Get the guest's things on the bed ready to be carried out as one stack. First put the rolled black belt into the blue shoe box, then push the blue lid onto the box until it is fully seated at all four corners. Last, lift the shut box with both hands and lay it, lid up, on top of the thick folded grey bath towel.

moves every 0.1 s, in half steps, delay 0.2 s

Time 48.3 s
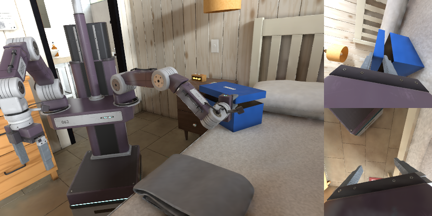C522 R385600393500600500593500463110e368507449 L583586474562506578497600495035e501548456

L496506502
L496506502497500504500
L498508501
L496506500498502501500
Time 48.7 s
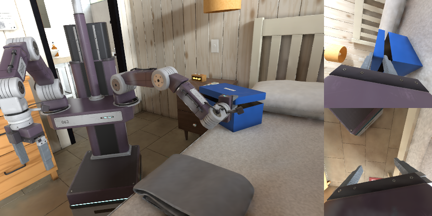C522 R385600393500600500593500463110e368507449 L583588474562508578495600493035e501548456

L492502498
L487498498500500500500
L485498497
L489498497
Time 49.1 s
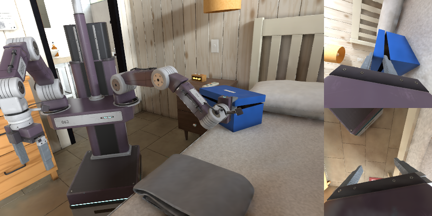C522 R385600393500600500593500463110e368507449 L582589473562510578494599492035e500547455

L495500498499500498500
L498502501500500496500
L498504501500500496500
L499502498
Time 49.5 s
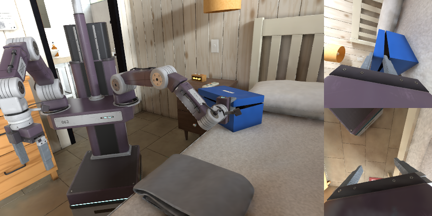C522 R385600393500600500593500463110e368507449 L581590472562510578494599492035e500547455

L503498496499500498500
L506496494
L509498495
L507498496
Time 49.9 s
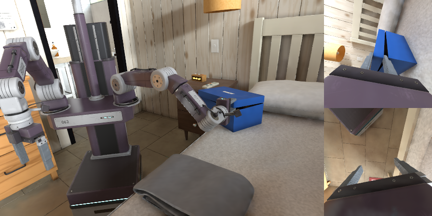C522 R385600393500600500593500463110e368507449 L581590472562509578496600491035e500549455

L504498498501502502500
L502498499500504504500
L499498503498502505500
L498500501500500504500
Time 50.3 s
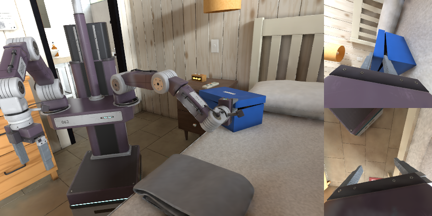C522 R385600393500600500593500463110e368507449 L583591471562510578495599491035e500550455

L495500498
L493498499
hold
hold
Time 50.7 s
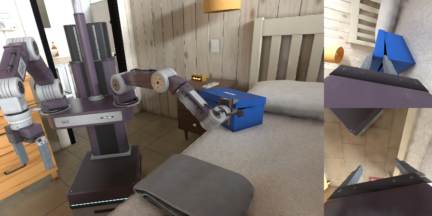C522 R385600393500600500593500463110e368507449 L582591471562512578492599491035e500550455

hold
L496498502500500500510
L496498502498500501507
L498496501
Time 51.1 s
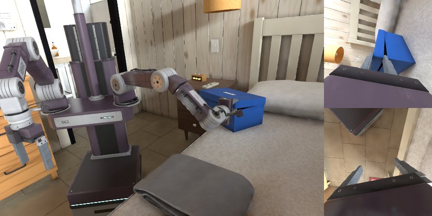C522 R385600393500600500593500463110e368507449 L582591471562512577492599491035e500549455

L498496501500498500500
hold
L498494501
L498492501
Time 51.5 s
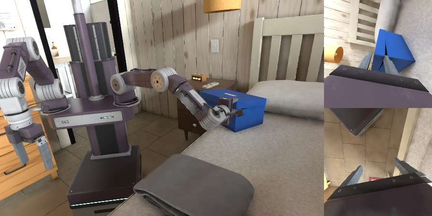C522 R385600393500600500593500463110e368507449 L582591471562513578492599490042e500549455

L496492497
L493496495
L491498491
L488500490
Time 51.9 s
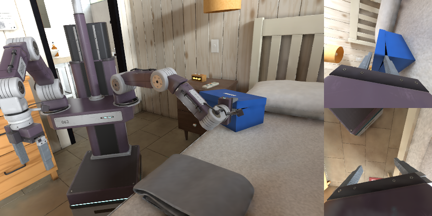C522 R385600393500600500593500463110e368507449 L581590470562513578492599490042e499549454

L487502489
L486502487
L485502485
L485502485
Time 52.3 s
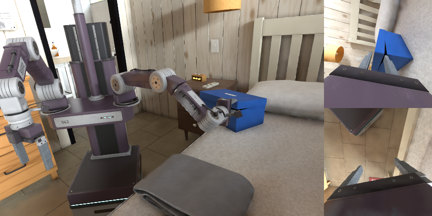C522 R385600393500600500593500463110e368507449 L579591467562513578492599490042e498550453

L491500491
hold
hold
L491456509472486495540
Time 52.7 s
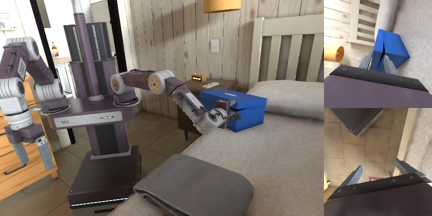C522 R385600393500600500593500463110e368507449 L577592465562513578492599490042e497551451

L487416518442474490540
L489408540427468491540
L498424560426466497540
L507442576425466499519
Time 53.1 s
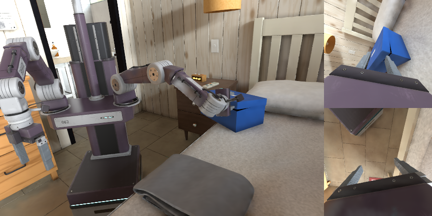C522 R384600393500600500593500463110e368507449 L576579469551536578500591458081e497534457

L512454586427466496500
L519464594429466490500
L525472598432464487500
L530480599436460482500
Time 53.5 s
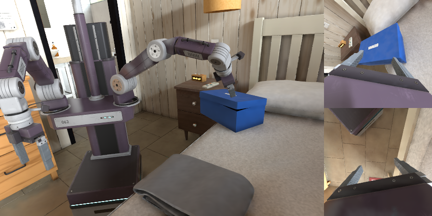C522 R385600393500600500593500463110e368507449 L579569486536573559518556419100e498517476

L535488599439456478500
L538500593447456476500
L536514580457462480500
L527544551476476488500
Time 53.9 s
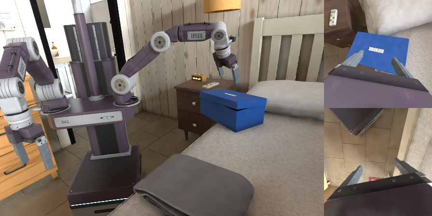C522 R385600393500600500593500463110e368507449 L587567507533589532550512414100e501513494

L518570525490492494500
L512584510499500498500
L508580507
L505550504
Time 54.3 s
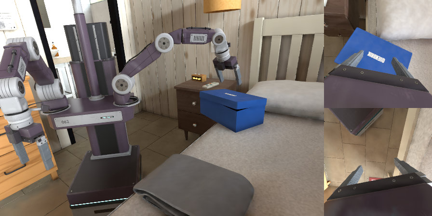C522 R385600393500600500593500463110e368507449 L591580514535590525559499420100e504516500

L500518500
hold
hold
L498498501
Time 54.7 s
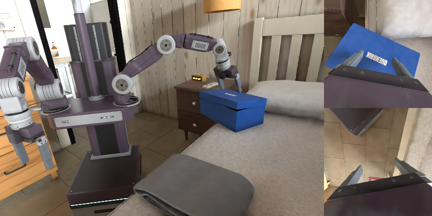C522 R385600393500600500593500463110e368507449 L592587515535590526559500419100e505517500

L498502501
L498510501
L498518501
L498520501
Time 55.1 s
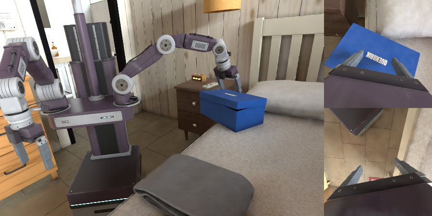C522 R385600393500600500593500463110e368507449 L592588515535590526559500419100e505518500

L498518501
L497520499
L498522501
L498522501
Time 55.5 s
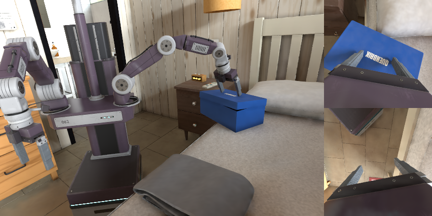C522 R385600393500600500593500463110e368507449 L592592515535590526559500419100e506518500

L498518501
L498512501
L500510500
L498510501
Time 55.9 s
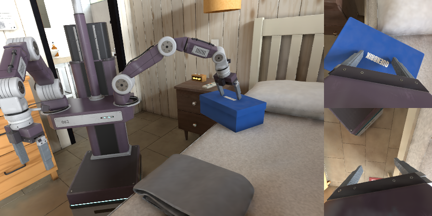C522 R385600393500600500593500463110e368507449 L592597515535590526559500419100e506519500

L498512501
hold
hold
hold
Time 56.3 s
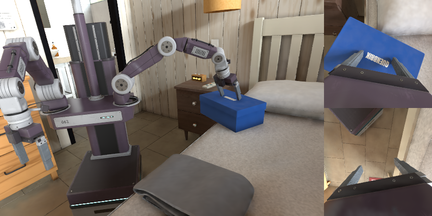C522 R384600393500600500593500463110e368507449 L592597515536590526559500419100e507520500

L490508490
L481506476498496501500
L464506458498492501500
L452506444498488501500
L445506434498484501500
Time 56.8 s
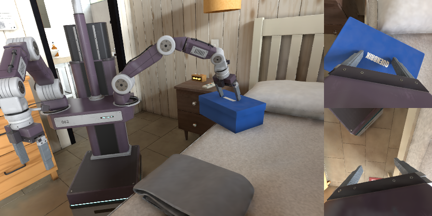C522 R385600393500600500593500463110e368507449 L589597511535590527561500421100e504517498

L445506434499484503500
L445506434499484503500
L445506434496484502500
L445506434496484502500
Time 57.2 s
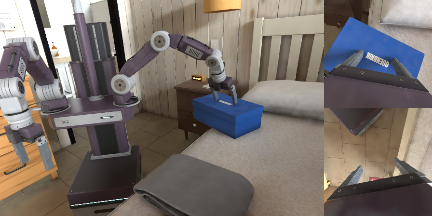C522 R385600393500600500593500463110e368507449 L578597497532589531569500428100e499512490

L445506436499484503500
L445506436498486501500
L445506436498486501500
L445506434496484502500
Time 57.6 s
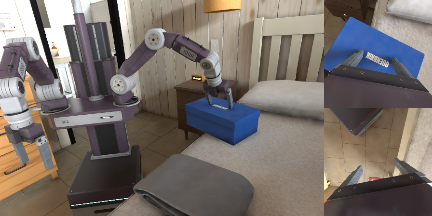C522 R385600393500600500593500463110e368507449 L567597484529589534576500435100e494509483

L445506434496484502500
L445506434496486502500
L445506436498486501500
L445506436498486501500
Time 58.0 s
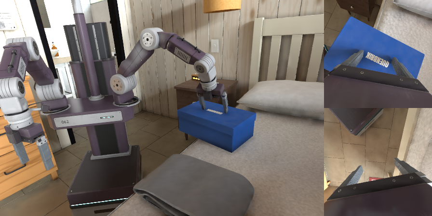C522 R385600393500600500593500463110e368507449 L556597471525590537583500444100e490509476

L445506434498484501500
L445506434496484502500
L450506441496486502500
L468506461
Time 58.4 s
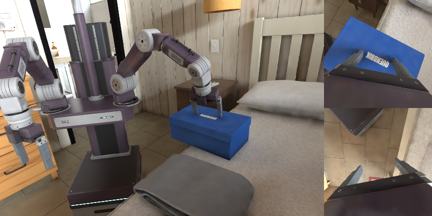C522 R385600393500600500593500463110e368507449 L545597457521589539588500453100e487510469

hold
L495506498498498501500
hold
hold
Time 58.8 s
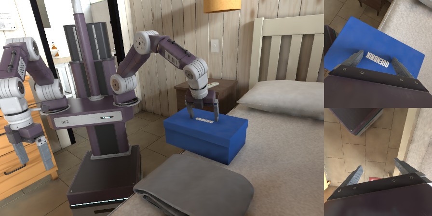C522 R385600393500600500593500463110e368507449 L541597452520590540590500456100e485511466

R550500525518516486500 L497482499498498501510
R603498552534532475500 L498460501496494502500
R624498563540538469500 L502460512487476505500
R626496562540540469500 L505478522477454508500
R626494562541540467500 L507492526471440509500
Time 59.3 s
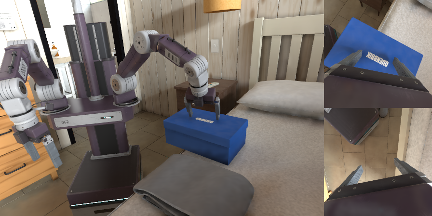C522 R398600399512598514586497449110e371512446 L541592452517591538591500459110e486510468

R627494559543540466500 L508498528470434512500
R626492557543540466500 L508498528468432513500
R626490557541540467500 L511498526467432511500
R625490556541542467500 L511498526467432511500
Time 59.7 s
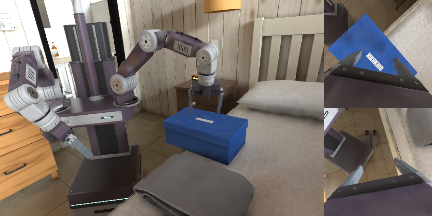C522 R425600411540585534567498426110e376518442 L543591458496598522600503502110e493511477

R624490554540542465500 L513498525467432511500
R625490551540542465500 L515496524467434511500
R624488549541540467500 L515496524467434511500
R622488550541540467500 L518496525467432511500
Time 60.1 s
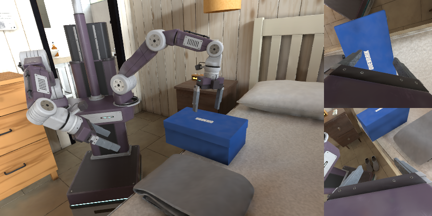C522 R452598423568562540544509411110e382521443 L546591463485599493586517548110e497511488

R621488549541542467500 L518494525468432513500
R619488545541542467500 L519494526468434513500
R618490543541542467500 L520494525469434510500
R618492543541542467500 L519500519472442508500
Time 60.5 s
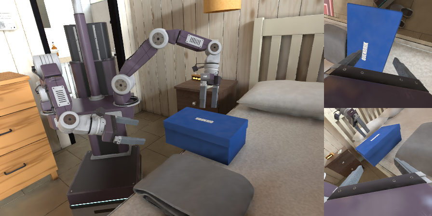C522 R478596433589532531522530407110e393527446 L550590468487592462551539577110e498509500

R613494542539540470500 L513512511477454508500
R596506535529532478500 L503530494487474505500
R578520526519522485500 L494544480
R563532521 L490552473
